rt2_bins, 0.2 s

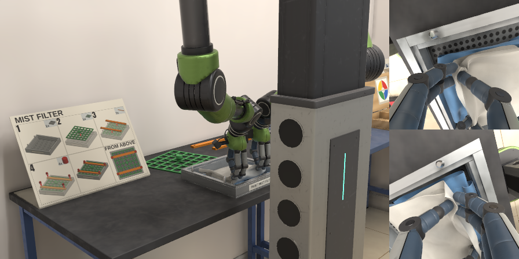R 289 -261 52, -1 -1 -100, -95 33 0, 0, tips 0 -9 144, 12 7 147, -12 6 147. L 285 -139 49, -1 0 -100, 94 -33 -1, 0, tips 0 12 145, 12 -3 147, -12 -4 146. Base. Camera -712 930 559, 72 -65 -24, -67 -74 -3

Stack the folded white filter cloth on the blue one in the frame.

0 128 128 128 128 128 128 255 128 109 135 128 146 133 128 146 133 128 128 128 128 128 128 255 128 146 135 128 108 134 128 110 134 128 128 128
